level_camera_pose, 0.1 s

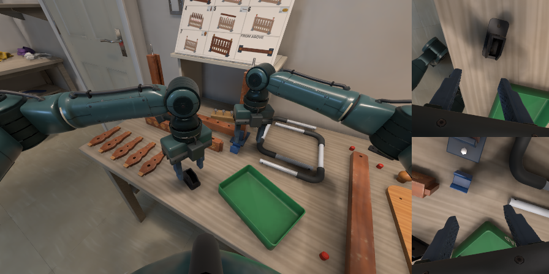R 143 359 419, 0 100 -3, 100 1 3, 65. L -43 345 276, 0 100 -1, 80 1 60, 53. Base. Head 0 40. Camera 459, 0 64 77, 100 0 0
R536590355500600497600501503065 L489586319500600499580501560053 B500500500 E500500

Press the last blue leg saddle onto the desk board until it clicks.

R534591357500600497599500486065
